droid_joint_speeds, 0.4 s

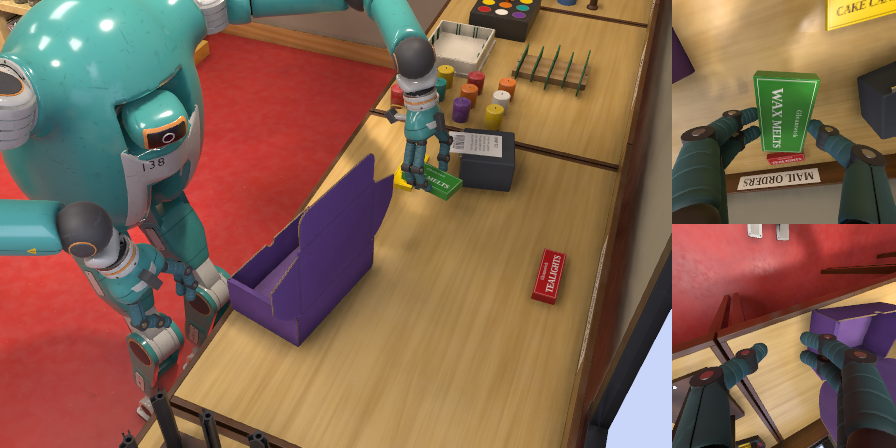R joints 86 95 -77 124 107 -56 -48, 405 -252 124, 11 36 -93, -5 93 36, 36, tips 0 -27 145, 12 26 147, -12 25 146. L joints 87 67 -66 93 81 -79 -49, 580 262 129, 26 -1 -97, 9 100 1, 51, tips 0 34 145, 12 -34 146, -12 -34 147. Torso joints 458. Base. Camera 1012 -659 933, -43 59 -68, 82 58 -1

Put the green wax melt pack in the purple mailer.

[0.01, 0.01, 0.01, 0.00, 0.01, 0.00, 0.00, 0.71, 0.000, 0.000, 0.000, 0.000, 0.000, 0.000, 0.000, 0.000, 0.000, -0.09, 0.31, 0.04, 0.87, -0.05, -0.03, 0.59, 0.71, 0.000, 0.000, 0.000, 0.000, 0.000, 0.000, 0.000, 0.000, 0.000, -0.002, 0.000, 0.000, 0.000]
